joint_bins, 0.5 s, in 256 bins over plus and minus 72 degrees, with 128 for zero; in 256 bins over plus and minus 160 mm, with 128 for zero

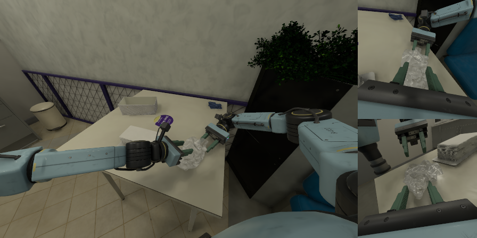R joints 61 62 -92 68 -20 86 -121, 389 -312 32, -22 93 -29, 97 23 0, 46. L joints 82 9 -106 101 -145 22 51, 378 -204 92, 18 -85 -50, -98 -21 1, 45. Torso joints 184. Camera 99 -38 480, 72 -35 -60, -44 -90 0

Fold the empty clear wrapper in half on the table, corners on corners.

128 127 128 127 128 128 128 93 124 125 128 123 126 126 126 121 128
